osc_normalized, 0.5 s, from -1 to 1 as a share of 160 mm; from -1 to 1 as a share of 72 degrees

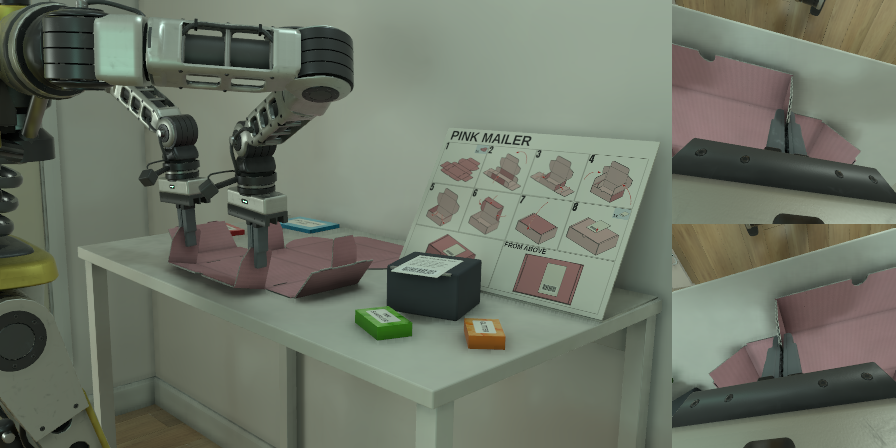R 379 -107 856, 5 5 -100, -3 100 5, 2. L 370 123 854, 5 -5 -100, -4 100 -5, 2. Base. Camera -326 -1181 1172, 62 76 -19, 78 -63 0

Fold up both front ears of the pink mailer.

[0.120, 0.009, 0.009, 0.003, 0.268, 0.002, 0.53, 0.115, -0.002, 0.015, -0.010, 0.265, 0.000, 0.53, 0.000, 0.000, 0.000]
